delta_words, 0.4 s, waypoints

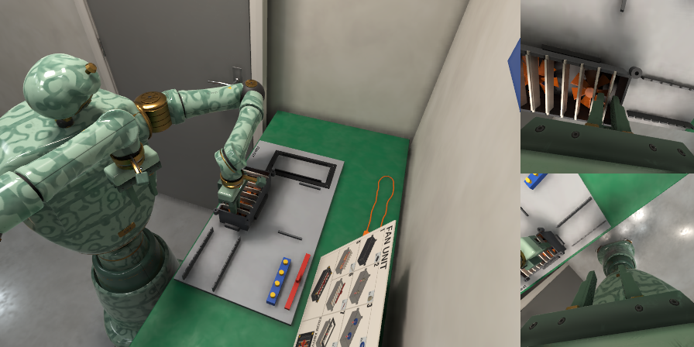R -289 625 547, 1 100 0, -68 1 -73, 40. L -85 836 680, 0 100 0, -37 0 -93, 13. Camera 918, 0 71 71, 100 1 0

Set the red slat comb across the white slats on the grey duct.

R right 0 L right 1 up 17 near 2 tipaway 0
